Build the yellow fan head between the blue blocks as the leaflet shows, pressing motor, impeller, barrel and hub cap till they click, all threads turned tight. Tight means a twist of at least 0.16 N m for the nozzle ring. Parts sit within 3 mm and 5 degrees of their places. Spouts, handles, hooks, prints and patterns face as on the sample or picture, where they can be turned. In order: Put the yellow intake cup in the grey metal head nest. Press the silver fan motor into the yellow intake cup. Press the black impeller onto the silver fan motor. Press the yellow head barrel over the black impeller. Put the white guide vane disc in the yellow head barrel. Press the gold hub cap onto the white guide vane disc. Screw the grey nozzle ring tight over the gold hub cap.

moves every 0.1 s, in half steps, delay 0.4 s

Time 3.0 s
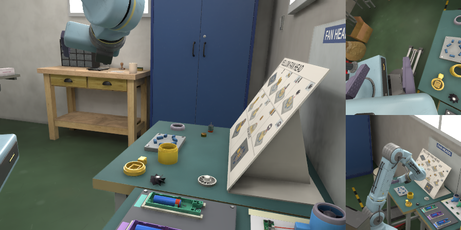C516 R459512403469553579595518526072e418427361

R506510499505446422497
R506510499503442420500
R504510498501442422500
R504514496498438423500
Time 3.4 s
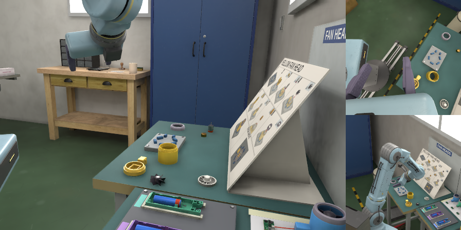C516 R461513404474561574584477549067e415425361

R502516496496436425497
R503520494494436429500
R503520494492434429500
R505522492490432430500
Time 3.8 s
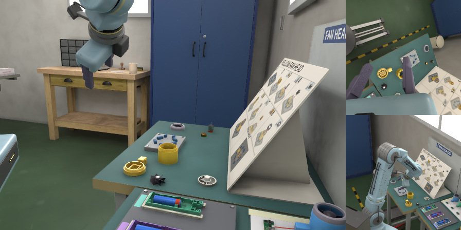C516 R462515403483572567531439573064e410424362

R505522492485430434496
R507524491483430436500
R507524489481428438500
R509524487478428441500
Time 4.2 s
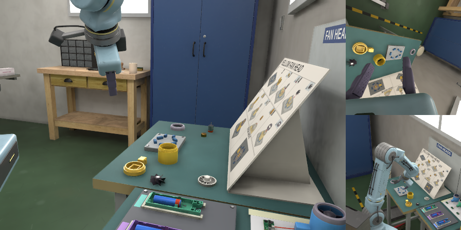C516 R463519402494581559460444572061e406423362

R511524487476426441500
R513526489474424443500
R513524487470424446500
R516524486467422448500
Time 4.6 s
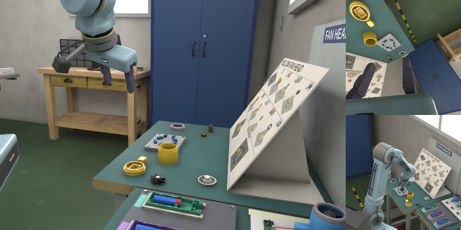C516 R464524400506587549410484540057e404422362

R515522488465424452500
R517520488461422453500e516504486
R517518490460424457500e518506482
R519516488458424459500
